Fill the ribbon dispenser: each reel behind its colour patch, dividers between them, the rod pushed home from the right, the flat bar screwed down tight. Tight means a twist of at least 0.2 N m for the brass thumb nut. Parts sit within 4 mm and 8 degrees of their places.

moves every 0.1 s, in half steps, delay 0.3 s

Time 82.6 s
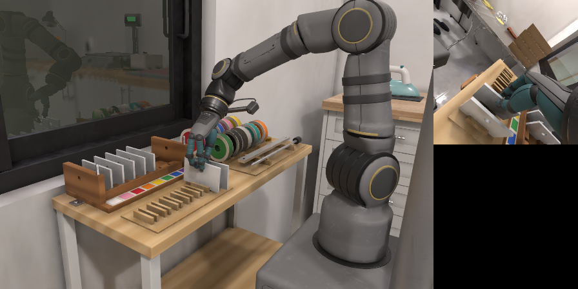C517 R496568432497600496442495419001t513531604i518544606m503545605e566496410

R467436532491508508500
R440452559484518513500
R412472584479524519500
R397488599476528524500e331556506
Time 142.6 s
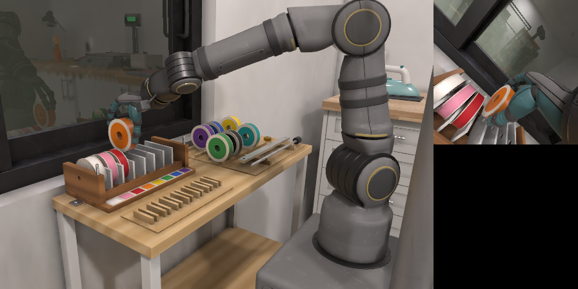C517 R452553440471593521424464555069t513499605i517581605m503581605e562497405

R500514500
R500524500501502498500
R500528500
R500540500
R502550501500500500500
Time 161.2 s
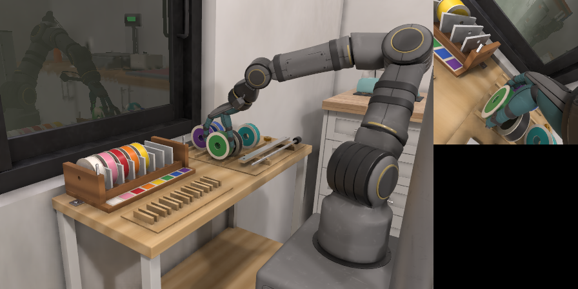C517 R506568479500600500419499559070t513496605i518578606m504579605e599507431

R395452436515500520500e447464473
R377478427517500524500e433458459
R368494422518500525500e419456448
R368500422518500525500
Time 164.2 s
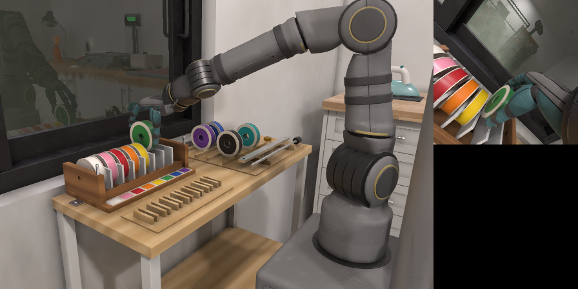C517 R461558453471593521424464555070t513496605i518578606m504579605e566496408

R502540501
R503526503
hold
hold
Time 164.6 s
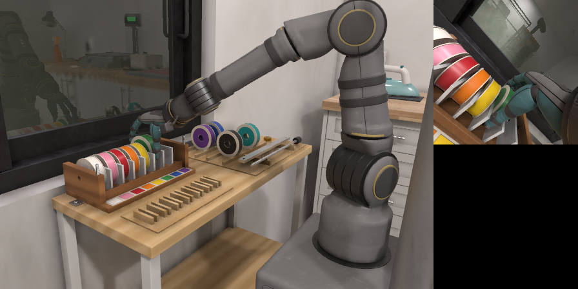C517 R461567453471593521424464555070t513496605i518578606m504579605e561496406

hold
hold
hold
Rt501511502i499493501m500496500
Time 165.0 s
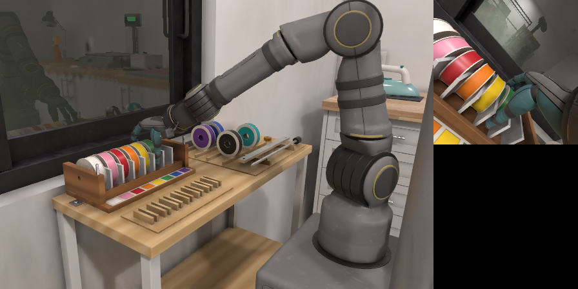C517 R461569453471593521424464555070t513496605i518578606m504579605e560497405

R499498502t500504501i500498500m500499500
R500496500t500499500i500501500m500501500
R502492501m500502500
R508472496t500499500i500502500m500502500
R517450495t500498499i500502500m500503500
R533426501498500499500m500502500
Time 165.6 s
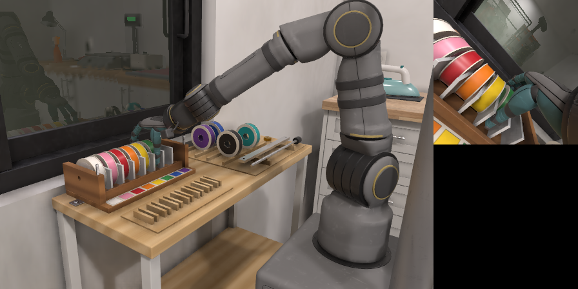C517 R461569453471593521424464555072t513495605i518579606m504580605e560497405

R547416518497500495500i500504500m500505500e595500558
R561432549492500491500e587506564
R567458582490500487500i500503500e570512566
R571484606488500483500e553518568
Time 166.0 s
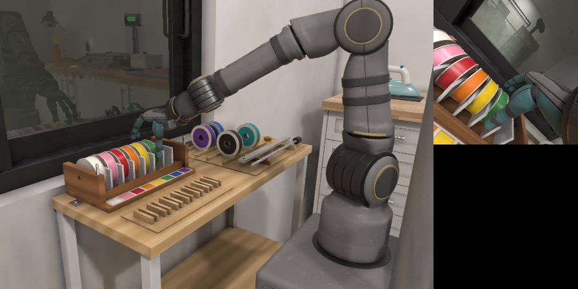C517 R463563453471593521425464555077t513493604i518582606m503583605e566496408

R570494618488500483500e544524573
R572500622488500483500e540530581
R570502623488500483500e536536586
R570504623488502483500e534542586
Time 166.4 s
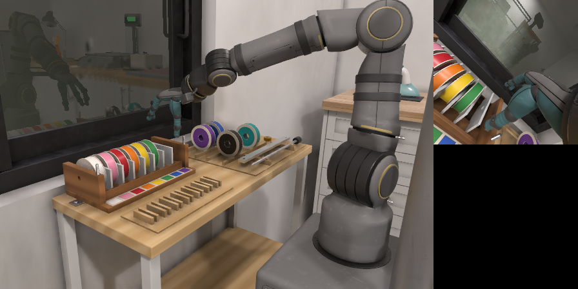C517 R473554463476595517423470557080t513493604i518585606m503587606e578497418

R570504623487502482500
R570504623488502483500
R570504623489502481500
R569506622489500481500
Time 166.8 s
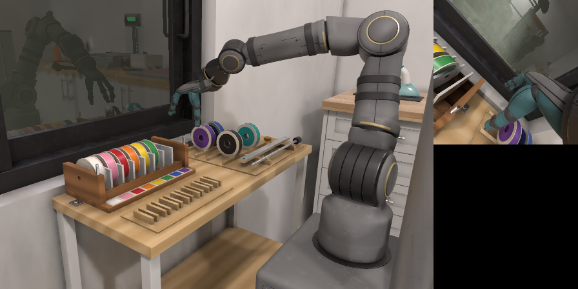C517 R484553481485598511421481559080t513493604i518584606m503587606e585502431

R564510615488500483500
R553524591490500487500
R537534563495502491500
R519530533
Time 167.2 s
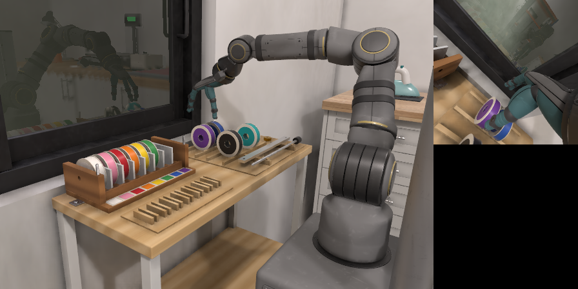C517 R495554500494600505421492560080t513493604i518584606m503587606e587510443

R507518516
R502508507
R500502503500500500500
hold
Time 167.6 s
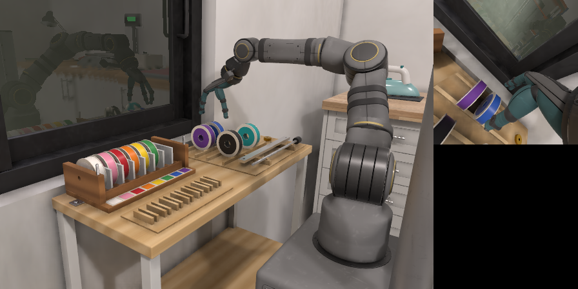C517 R502558512500600500420500561080t513493604i518584606m503587606e586516450

hold
hold
hold
hold
R498500499
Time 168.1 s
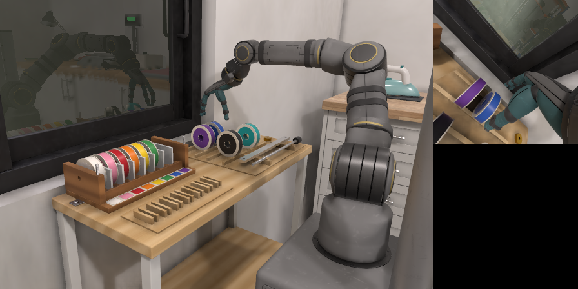C517 R503559513500600500421500561080t513493604i518584606m503587606e586516450

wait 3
R496524499500496500500
R494548498500494500500
R494566498
R497568497
R498550499
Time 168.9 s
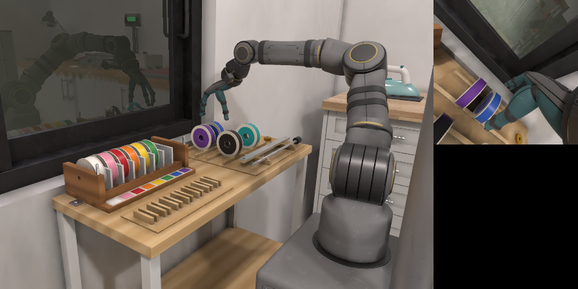C517 R502560513500600501420500561080t513493604i518584606m503587606e586516450

R500530500
hold
hold
hold
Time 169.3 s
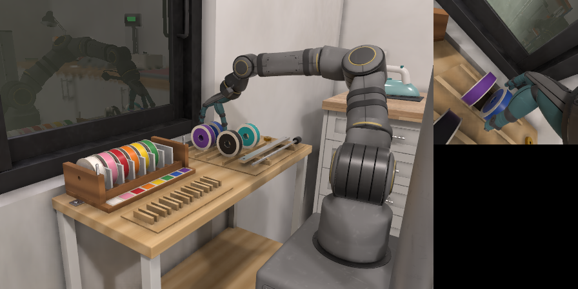C517 R502570512501600501419500559080t513493604i518584606m503587606e587518452

hold
Rt499507501i500498500m500496500
Ri500498500
Rt500507500i500503499m500496500
Rt500499500m500496500
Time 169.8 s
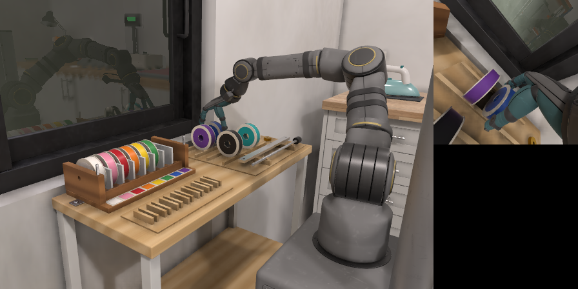C517 R502571512500600501419500559080t513493604i518584606m503587606e587518452

Rt500499500i500504499m500495500
Rt500504501i500502500m500500499
Rt500511501i500497501m500498500
Rt500517501i500493502m500496500
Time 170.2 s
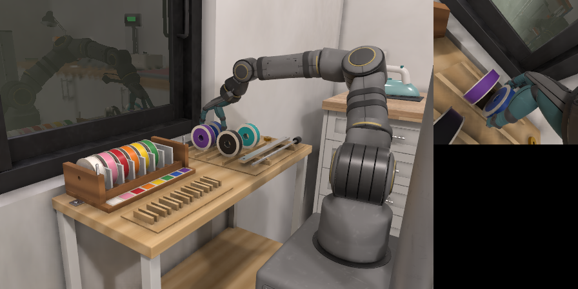C517 R502571512500600501419500559074t513497604i518584606m503582605e587518452

R499484502t500516500i500492502m500494500
R499456502m500493500
R497420500
R497386495
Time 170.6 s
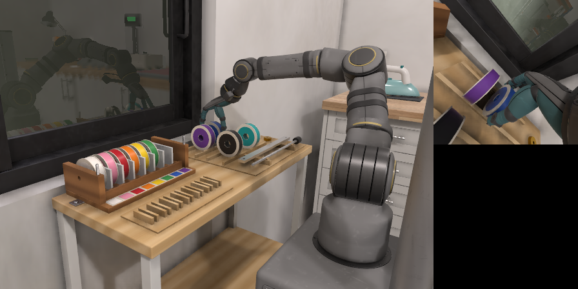C517 R502571512500600500419500559070t513500605i518583606m503583605e587518452

R483382476502500504500
R462402442505500509500
R440436408510500516500e503458451
R425466386513500518500
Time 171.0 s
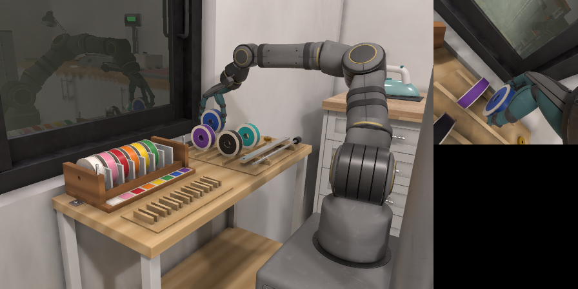C517 R502559512500600501419500559070t513500605i518583606m503582605e586517451

R418486375515500520500
R415496370515498520500
R415500370514498521500
R415502370514500521500
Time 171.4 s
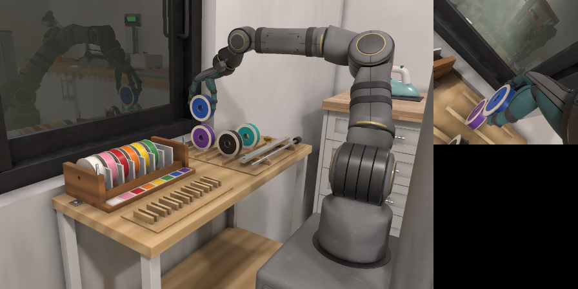C517 R492548499492600506420490559070t513500605i518583606m503582605e586510444

R415504370514500521500e455456402
R415508370512500520500e448462402
R426518384512498517500e449474413
R442532410509498515500e452482428
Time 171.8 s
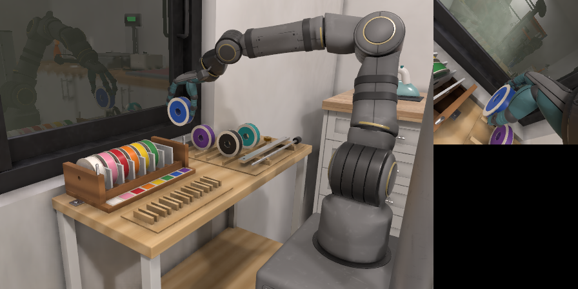C517 R479547479481597515422476557070t512500605i518583606m503582605e583502431

R462538442
R479528468
hold
hold
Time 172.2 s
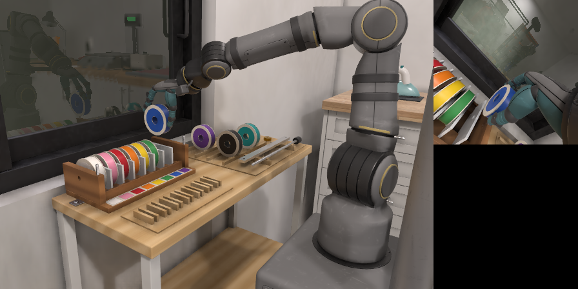C517 R468550462472594521424465555070t513500605i518583606m503582605e575497416

hold
hold
R500500503
R502504501
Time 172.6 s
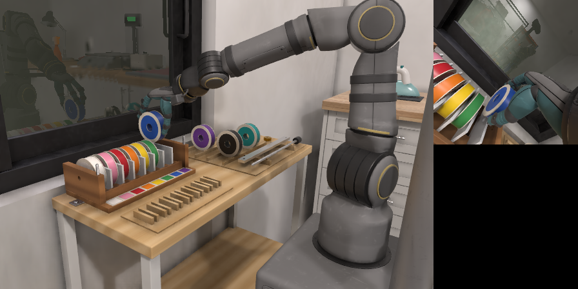C517 R466553459471593521424464555070t512500605i518583606m503582605e572496413

R503510500499500502500
R503518500
R502524501
R500534500
R500546500
R500556500
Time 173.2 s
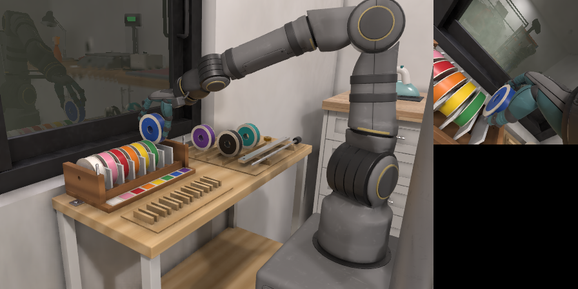C517 R466554459470593521425464555070t512500605i518583606m503582605e572496412

R500560500t501514500i499494501
R502556501
R502548501
R502534501497500500500t501516501m500494501
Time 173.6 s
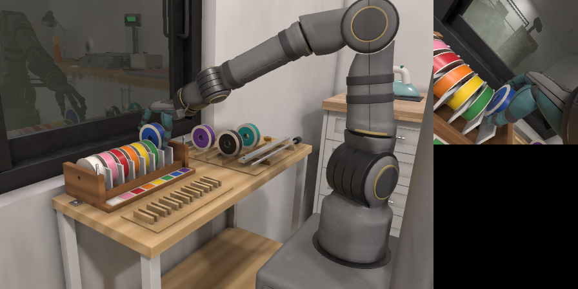C517 R466561459470593521425464555070t513500605i518583606m503582605e569496410

hold
hold
hold
hold
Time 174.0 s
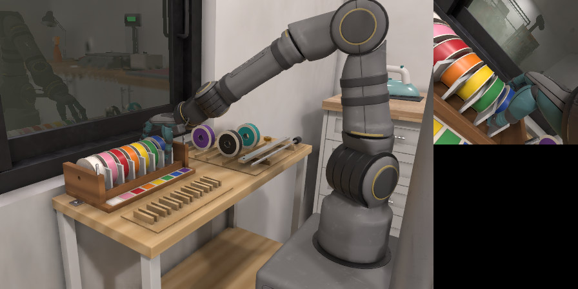C517 R466569459470593520425464555070t513499604i517582606m503581606e564496407

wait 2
Rt501508501i500498501m500497500
Rt500499500i500501500m500499500
R502498501m500501500
R502492501t500499500i500501500m500502500
R508472496t500498500m500502500
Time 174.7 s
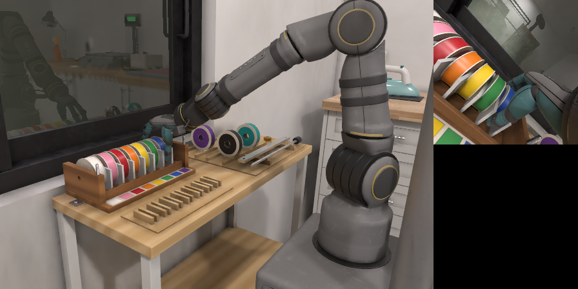C517 R466569459470593520425464555071t513499605i517582606m503581606e563496407

R515448494t500498500m500502500
R533424503500502497500t500496500i500502499m500502500e588500550
R548414520496500492500t500496500i500504499m500502500e603510570
R560432556490498484500i500503499e592520584
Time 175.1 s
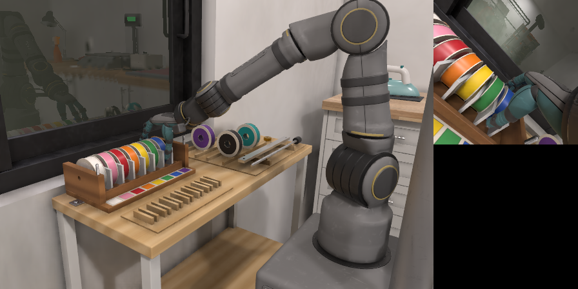C517 R467567458470593520425464555075t513496604i517583606m503584606e564496408

R565460588485496477500e570530595
R565486614482496475500e550538601
R564498625482496475500e536546606
R563504630483496473500e526552605
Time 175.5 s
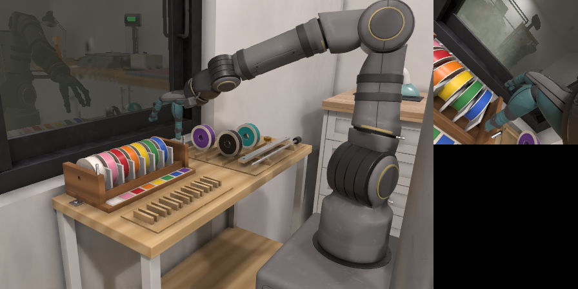C517 R474554463474595519424468557080t513492604i517585606m503586606e578497417

R564506631484496475500m500501499e515556599
R563508630484496475500e503556589
R560512623486498476500e494554577
R548526597489498481500
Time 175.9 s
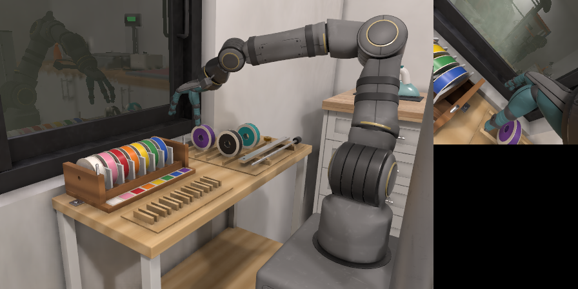C517 R484553482486599509420483558080t513492604i517584606m503586606e585503433

R533538565493500487500
R518534535496500492500
hold
hold
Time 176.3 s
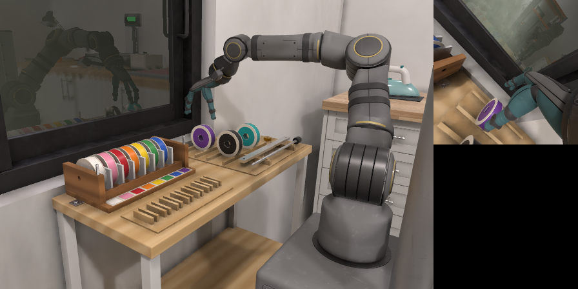C517 R493556499498600501418497557081t513492604i517584606m503587605e585512446

hold
hold
R499524502500502500500
R496550502500504500500
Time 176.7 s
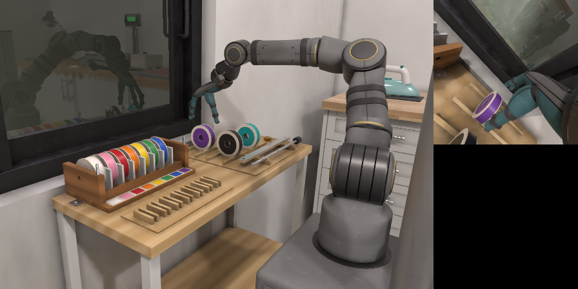C517 R495559502500600500418500557081t513492604i517584606m503587605e585514449

R497568500
R497568500
R500550500
hold
R500512500
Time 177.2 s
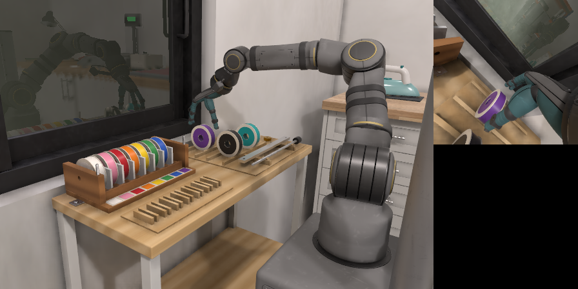C517 R494565503500600500419500558081t513492604i517584606m503587605e584515449

hold
hold
hold
Rt500507500i501498499m500494500
